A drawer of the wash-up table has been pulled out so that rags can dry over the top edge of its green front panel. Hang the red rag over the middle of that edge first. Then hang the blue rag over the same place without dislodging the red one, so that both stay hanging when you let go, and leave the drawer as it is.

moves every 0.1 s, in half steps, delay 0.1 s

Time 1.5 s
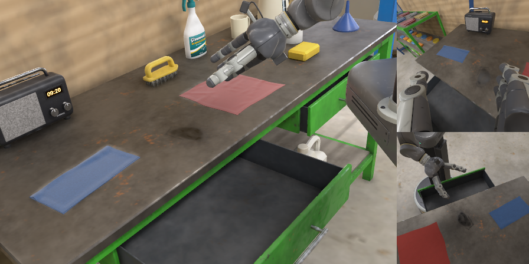C530 R502594483415553501515521597152t500408676i530590678m500590678r470590678e581465454

hold
Ri500503499r500503499
Ri500513494r500513494
Ri500520490r500520490
Ri500528483r500528483
Ri500522485r500522485
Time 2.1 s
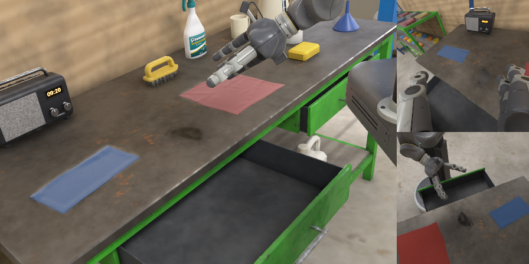C530 R502594483416553501515521597152t500408676i530611668m500590678r470611668e581465454

Ri500512491r500512491
Ri500506495r500506495
Ri500503497r500503497
Rt500501500m500499500
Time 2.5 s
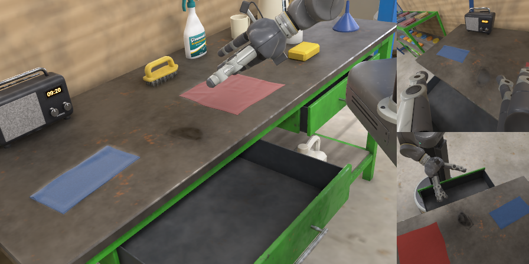C530 R502594483416554501515521597152t500407676i530623658m500590678r470623658e581465454

R500502513501496498500t500509500m500491500
R500506533503490497500t500512500m500488500
R502512558506482496500t500511499m500489499
R505518579507474494500t500509499m500490499
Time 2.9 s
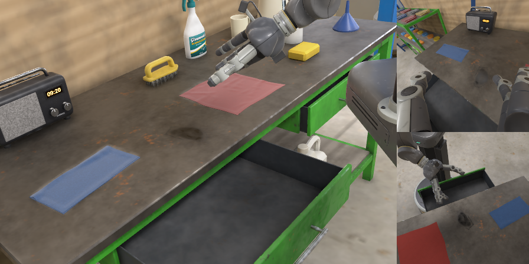C530 R502596490417555496507518598136t500418676i530621660m500578678r470621660e580467459

R511520591508470493500t500508500m500489500
R515522597508470493500t500507500m500488500
R520522597509470491500t500507500m500488500
R524522592509470489500t500507500m500488500
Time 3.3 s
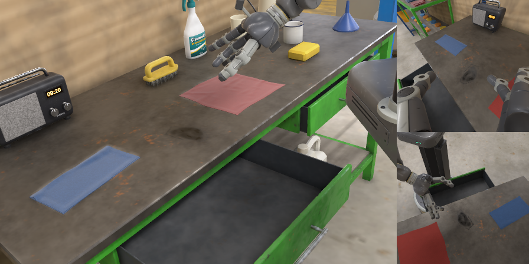C530 R505601511423561480485512598114t500427676i530621660m500564678r470621660e579477473

R527520589512470488500t500507500m500488500
R529520586512470488500t500508500m500488500e484550545
R531520582512470488500t500509500m500488500
R531520580513472486500t500510500m500488500
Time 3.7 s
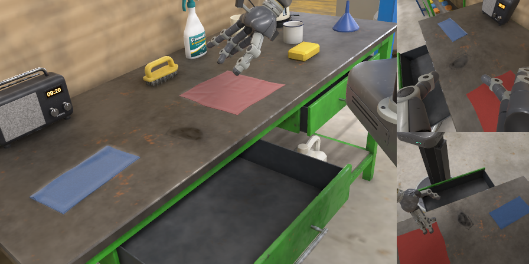C530 R512605530435569469463507593091t500435676i530621660m500550678r470621660e576488484

R535518578513474486500t500510500m500488500
R537518572514474484500t500510500m500488500
R539520568516474485500t500509500m500495500
R539518564516474485500t500509500m500495500
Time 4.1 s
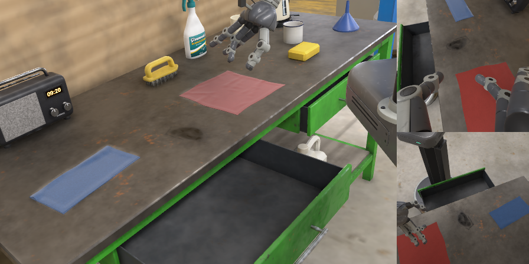C530 R521610546451579464445503583068t500446676i530621660m500537678r470621660e575499492

R541516560516474485500t500511500
R539516555517476486500t500512500
R533514544515480487500t500512500
R524510533511486490500t500502499i500503497m500494499r500503497
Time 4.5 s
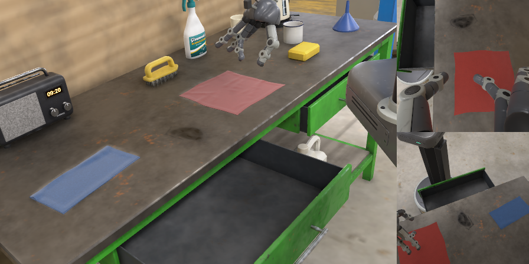C530 R530614559466588466430501572053t500458676i530621660m500534678r470621660e574507497

R515506520510492493500t500508498i500500499m500484496r500500499
Rt500504499i500503497m500496499r500503497
Rt500511498i500502498m500492498r500502498
R500500500500500500500t500501500i500506494m500510502r500506494
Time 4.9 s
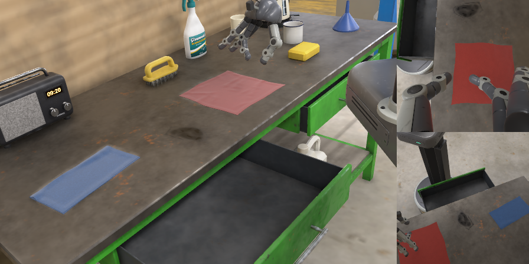C530 R532614561470590469428500569038t500464675i530619662m500525676r470619662e574508497

Rt500499501
Rt500497501m500509502
R497506497503500497500
R494516495508500493500e474492484
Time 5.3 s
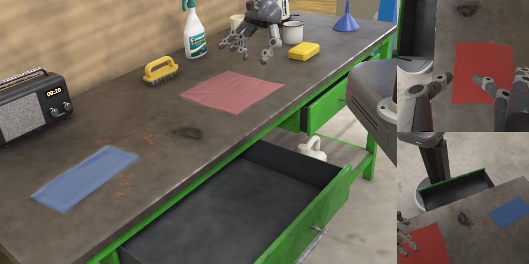C530 R532615561470590469428500569046t500464676i530619662m500534678r470619662e573508497

R491528491513500486500
R487536490520500481500
R487542490523500480500
R487542490523500478500
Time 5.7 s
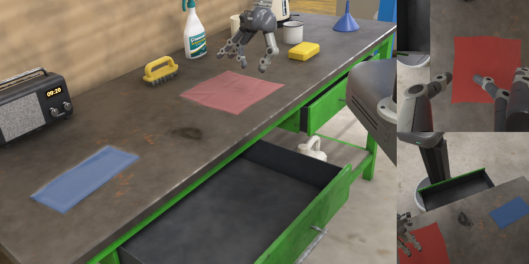C530 R529623559482597481428500569047t500464676i530619662m500534678r470619662e564505491

R489546491523500478500
R487546490523500480500
R491546491518500484500
R495542496514500489500
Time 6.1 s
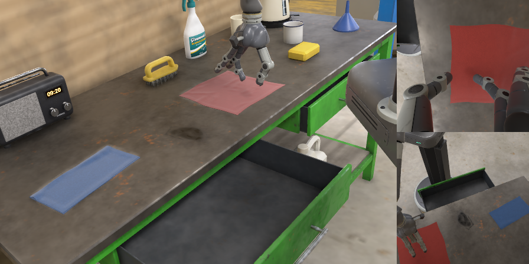C530 R527634558497600496428500569047t500464676i530619662m500534678r470619662e553507484

R498530499508498493500
hold
hold
hold
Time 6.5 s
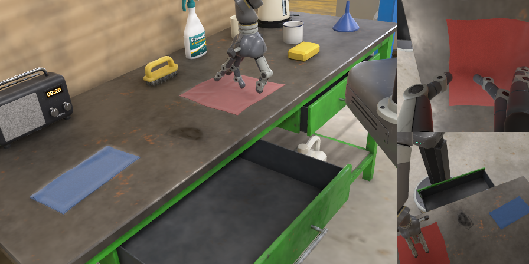C530 R527637558500600500427500569047t500464676i530619662m500534678r470619662e550509483

R501500498
R500504500
R500508500500502500500
R502510501
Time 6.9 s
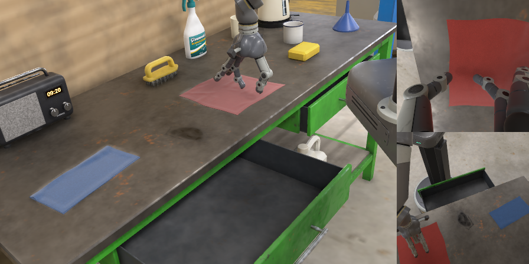C530 R527638558500600500428500569047t500464676i530619662m500534678r470619662e550509483

R502510501
R500512500
R500512500
R502512501
